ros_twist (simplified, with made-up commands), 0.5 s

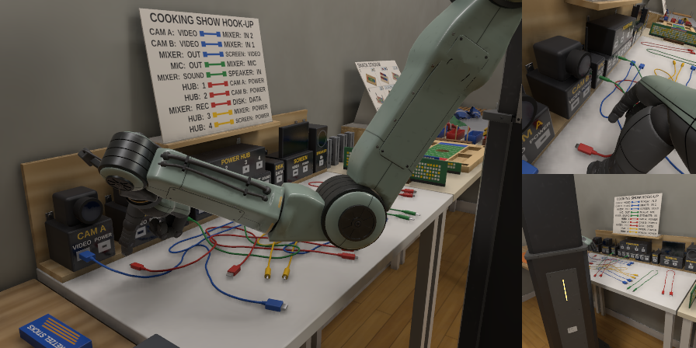R 566 -303 76, 27 -35 -90, -79 -61 0, 45, tips 20 13 149, 20 100 150, 8 52 89, -13 48 80. Base. Camera 624 500 426, -33 -90 -27, -94 35 -1

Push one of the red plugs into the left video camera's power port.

twist: {linear: {x: 0.005, y: -0.007, z: -0.011}, angular: {x: 0.00, y: 0.00, z: -0.02}}
gripper: {position: 0.018}
thumb: {thumb_x: 0.000, thumb_y: 0.028, thumb_z: 0.000}
index: {index_x: 0.002, index_y: -0.036, index_z: 0.000}
middle: {middle_x: 0.000, middle_y: 0.000, middle_z: 0.000}
ring: {ring_x: 0.000, ring_y: 0.000, ring_z: 0.000}
cmd_vel: {linear: {x: 0.000, y: 0.000}, angular: {z: 0.000}}
